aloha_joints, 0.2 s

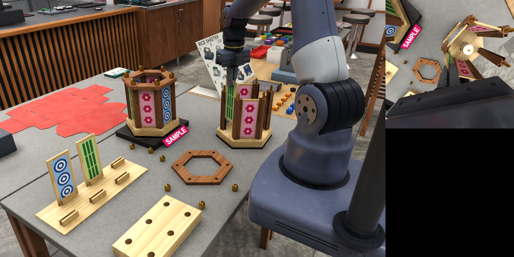R joints 36 32 90 0 57 -8, 414 -258 235, 1 0 -100, -47 -88 0, 3. Torso joints 588. Base. Camera -20 666 628, 47 -73 -49, -84 -54 -1
[0.630, 0.565, 1.579, 0.000, 0.990, -0.135, 0.03, 0.588, 0.000, 0.000, 0.000]

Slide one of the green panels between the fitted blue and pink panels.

[0.633, 0.622, 1.614, 0.005, 0.894, -0.146, 0.00, 0.588, 0.000, 0.000, 0.000]
